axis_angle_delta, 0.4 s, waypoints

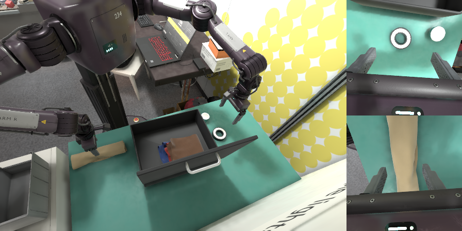R 194 -304 90, 0 0 -100, 82 -57 0, 68. L 638 172 191, -5 -14 -99, -82 57 -4, 107. Base. Camera 655 -407 848, -28 50 -82, 83 56 6

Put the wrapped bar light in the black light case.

right position: -0.2 -0.2 -7.0; rotation: 0.37 -0.86 0.35 0.1; gripper: 7.1
left position: 0.0 0.0 0.0
base: 0.0 0.0 0.0
